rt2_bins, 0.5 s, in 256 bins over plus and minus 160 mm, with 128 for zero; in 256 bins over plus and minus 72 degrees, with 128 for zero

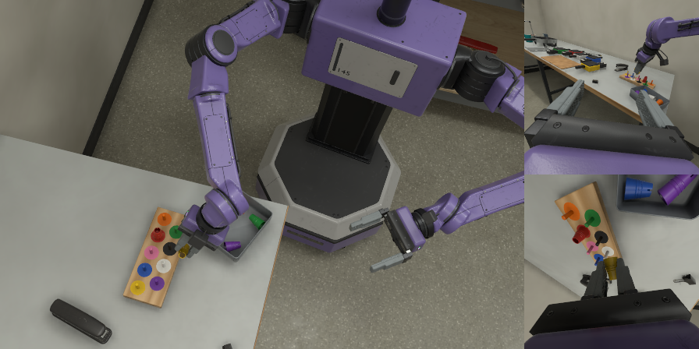R 681 -250 108, 31 -33 -89, 8 94 -32, 21. L 550 125 176, 68 -73 -7, -73 -68 -5, 94. Camera 1102 -16 1530, -42 -9 -90, -35 93 7

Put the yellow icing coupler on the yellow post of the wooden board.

0 182 91 121 138 74 79 214 128 128 128 128 128 128 0
